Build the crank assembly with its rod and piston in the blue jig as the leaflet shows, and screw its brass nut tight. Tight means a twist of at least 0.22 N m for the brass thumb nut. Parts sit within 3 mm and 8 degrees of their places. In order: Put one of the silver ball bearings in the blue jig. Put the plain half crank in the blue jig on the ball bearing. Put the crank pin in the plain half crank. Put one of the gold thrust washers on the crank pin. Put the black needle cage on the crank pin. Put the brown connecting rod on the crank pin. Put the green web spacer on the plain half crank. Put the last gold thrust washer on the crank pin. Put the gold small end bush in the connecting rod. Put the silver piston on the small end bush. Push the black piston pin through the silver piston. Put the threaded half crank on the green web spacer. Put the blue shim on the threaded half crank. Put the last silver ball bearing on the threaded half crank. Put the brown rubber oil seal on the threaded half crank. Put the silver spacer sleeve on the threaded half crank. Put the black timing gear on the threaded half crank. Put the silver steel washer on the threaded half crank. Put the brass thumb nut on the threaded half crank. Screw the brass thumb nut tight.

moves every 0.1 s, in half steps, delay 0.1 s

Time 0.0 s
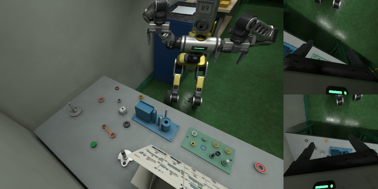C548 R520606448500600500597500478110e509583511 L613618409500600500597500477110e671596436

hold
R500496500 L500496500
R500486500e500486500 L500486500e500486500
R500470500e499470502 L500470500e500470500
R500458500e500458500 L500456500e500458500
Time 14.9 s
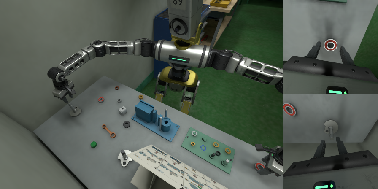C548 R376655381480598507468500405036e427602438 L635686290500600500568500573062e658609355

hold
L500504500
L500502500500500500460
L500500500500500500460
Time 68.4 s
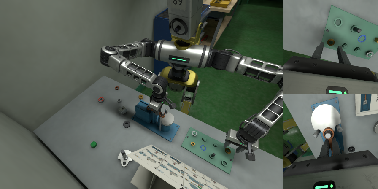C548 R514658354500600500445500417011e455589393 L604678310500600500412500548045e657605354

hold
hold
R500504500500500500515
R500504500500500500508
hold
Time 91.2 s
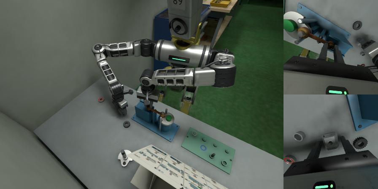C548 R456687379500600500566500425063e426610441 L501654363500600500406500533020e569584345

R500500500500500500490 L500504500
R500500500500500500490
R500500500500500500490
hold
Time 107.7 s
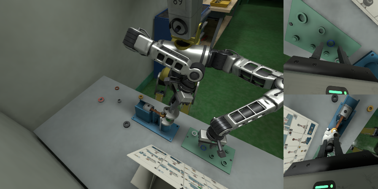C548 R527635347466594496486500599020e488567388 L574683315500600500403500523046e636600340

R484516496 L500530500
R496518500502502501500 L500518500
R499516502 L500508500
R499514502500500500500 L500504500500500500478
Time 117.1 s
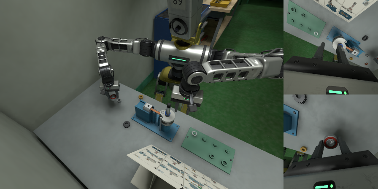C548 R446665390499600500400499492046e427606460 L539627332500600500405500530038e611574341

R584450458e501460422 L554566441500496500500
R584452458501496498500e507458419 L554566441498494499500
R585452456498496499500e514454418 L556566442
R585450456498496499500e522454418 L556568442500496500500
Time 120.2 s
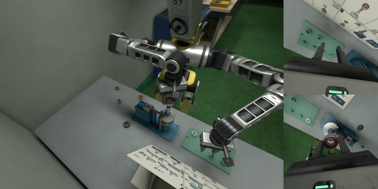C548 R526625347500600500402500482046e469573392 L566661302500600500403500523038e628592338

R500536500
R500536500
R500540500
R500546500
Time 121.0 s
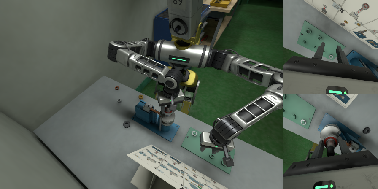C548 R526644347500600500402500482046e467581388 L566661302500600500403500523038e628592338

R500512500
hold
hold
R500500500500500500515
R500500500500500500510
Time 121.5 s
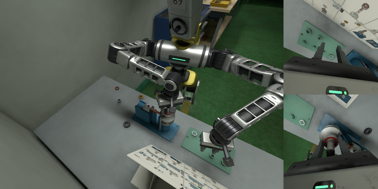C548 R526647346500600500402500482046e467582387 L566661302500600500403500523038e628592338

hold
hold
R500492500
R500478500
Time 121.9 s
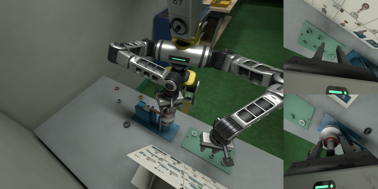C548 R526646347500600500402500482056e467582387 L566661302500600500403500523038e628592338

R500452500
R500422500e509462517
R500408500
R501414503
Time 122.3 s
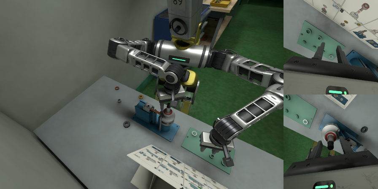C548 R526634346500600499402500482056e467578390 L566661302500600500403500523038e628593338

R494436503
R483462506
R463486513
R439502525500498500500
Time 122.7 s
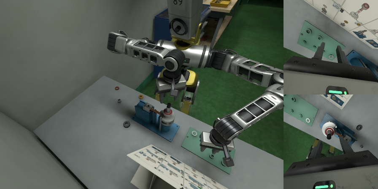C548 R523622348500600499402500482056e468572393 L566661302500600500403500523038e628593338

R420516535500498500495
R410528541502498501500
R407536541502498501500
R410542545e428526565
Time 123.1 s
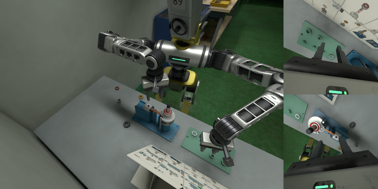C548 R506626355500600500402500480051e454575402 L566661302500600500403500523038e628593338

R413548547500498500500
R417548549500496500500
R417550552 L500500500500498500500
R420550555502498501500 L500500500
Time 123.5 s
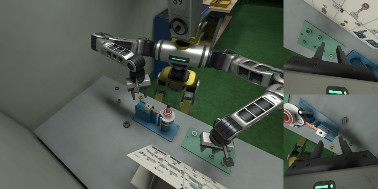C548 R487636365500600499402500478051e439582416 L566661302500600500403500523038e628593338

R422550559502498501500
R426550561
R430550566500498500500
R436550572500496500500
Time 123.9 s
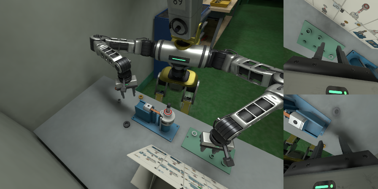C548 R471647378500600500403500477051e429593434 L566661302500600500403500523038e628593338

R440550576
R442550577502498501500
R445550579
R448550583502498501500
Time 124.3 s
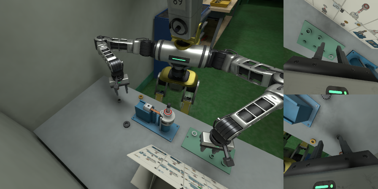C548 R458658395501600500403500475051e427604457 L566661302500600500403500523038e628593338

R453548586
R455548587499498502500e550552609
R458548589499496502500e562554605
R463548589
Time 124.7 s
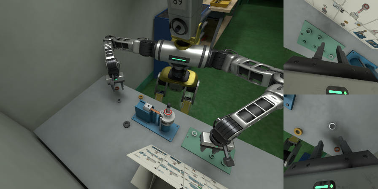C548 R448669413500600499404500473051e434615482 L566660302500600500403500523038e628593338

R464546590502498501500
R466544587502498501500
R472538574
R479526553e546508536
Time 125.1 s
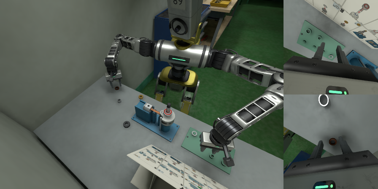C548 R441678432500600500404500472051e451622502 L566661302500600500403500523038e628592338

R488514530e528508520
hold
hold
R500500500
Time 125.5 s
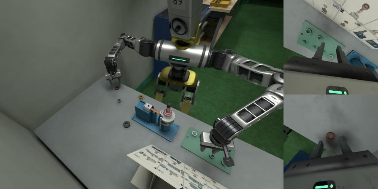C548 R438681437500600500404500472051e458624507 L566660302500600500403500523038e628593338

hold
R500500500
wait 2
R501510498
R501522498500498500500
R500534500
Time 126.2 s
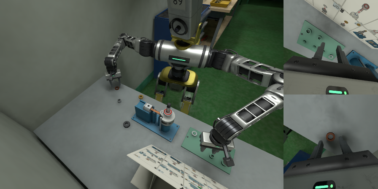C548 R439682437500600500404500472051e457623507 L566660302500600500403500523038e628593338

R500540500
R500532500e498504496
R502520501e499504497
R502510501e501504498
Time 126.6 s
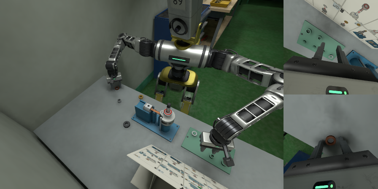C548 R439689437500600500404500471051e456623506 L566660302500600500403500523038e628592338

hold
hold
R500500500500500500460
R500500500500500500460
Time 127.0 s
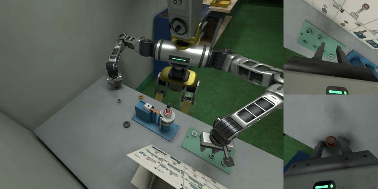C548 R439690437500600500404500471051e456624506 L566660302500600500403500523038e628592338

R500500500500500500467
hold
R498496499
R498484499
R501472498
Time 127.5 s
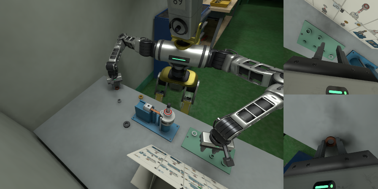C548 R439690437500600500404500471033e456624506 L566661302500600500403500523038e628592338

R506466490
R509466475
R517464454e460500465
R524462433500498500500e441498446
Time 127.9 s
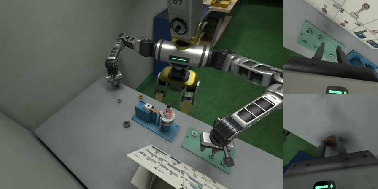C548 R440684435500600500404500471033e455623505 L566660302500600500403500523038e628592338

R531458418500496500500
R536456412
R539454412501496498500
R541452413498496499500
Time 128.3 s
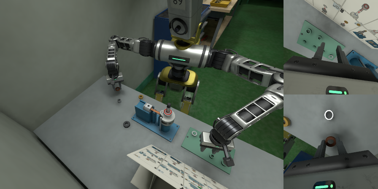C548 R446675418499600500405500469033e440619490 L566660302500600500403500523038e628592338

R543452414498496499500
R544452415
R549452418500496500500
R552452421
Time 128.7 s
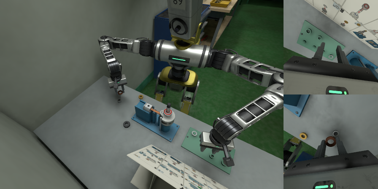C548 R455664400500600500406500467033e429608467 L566660302500600500403500523038e628592338

R557452424498496499500e498444395
R561450426e509440399
R565450431498496499500
R567450435
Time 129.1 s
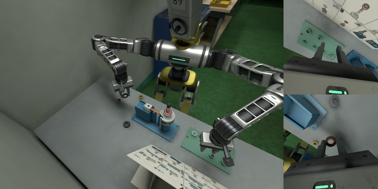C548 R467654383499600500407500464033e428596444 L566661302500600500403500523038e628593338

R572452440500496500500
R575452442500496500500
R579452446498496499500
R581452452498496499500e551456428
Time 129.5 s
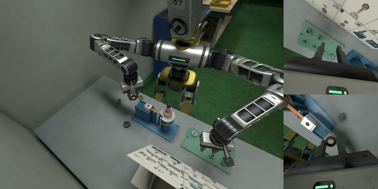C548 R482643370499600500408499462033e434586424 L566660302500600500403500523038e628593338

R583452455e558456432
R585452456500496500500e563462435
R587454457e565468438
R586454462501496498500e570470443
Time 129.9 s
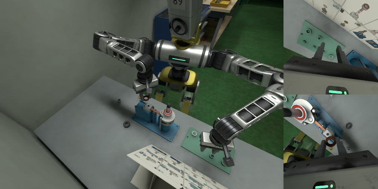C548 R500633360499600500409499459033e447577408 L566661302500600500403500523038e628593338

R585456464
R581462468498498499500
R562474476498498499500
R541486484
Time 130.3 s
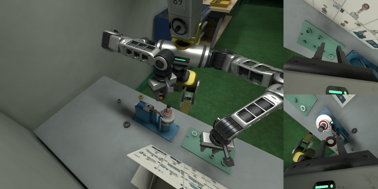C548 R518624352500600501409500458033e462572397 L566661302500600500403500523038e628592338

R518494492
hold
R500500500
hold
hold
